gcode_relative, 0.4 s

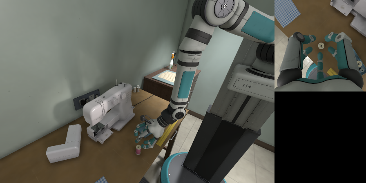R 419 -368 125, 42 -44 -79, -87 5 -49, 52, tips 0 -34 147, 32 -10 147, 20 27 147, -21 28 147, -33 -11 146. Camera 805 -138 676, -70 -51 -50, -62 78 7

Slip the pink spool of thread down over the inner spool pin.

G91 G1 X0.2 Y1.9 Z-13.9 A-0.3 B-0.3 C0.1 S52.6
